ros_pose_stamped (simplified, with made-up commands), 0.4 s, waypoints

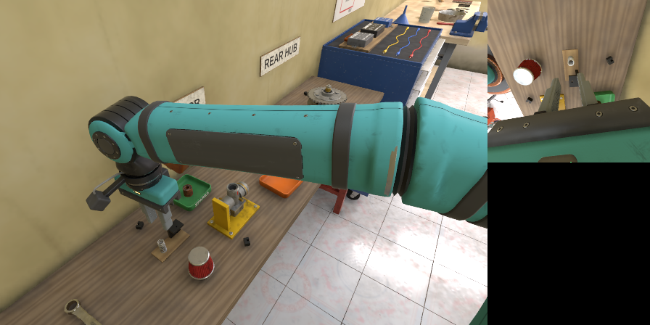R 462 504 112, 1 -1 -100, 67 74 0, 31. Camera 72 421 563, 74 -19 -64, -26 -97 -1
pose: {position: {x: 0.4623, y: 0.5043, z: 0.1116}, orientation: {x: 0.359, y: 0.933, z: -0.002, w: 0.005}}
gripper: {position: 0.0307}

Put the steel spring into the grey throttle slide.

pose: {position: {x: 0.4579, y: 0.5176, z: 0.0808}, orientation: {x: 0.353, y: 0.936, z: 0.000, w: 0.003}}
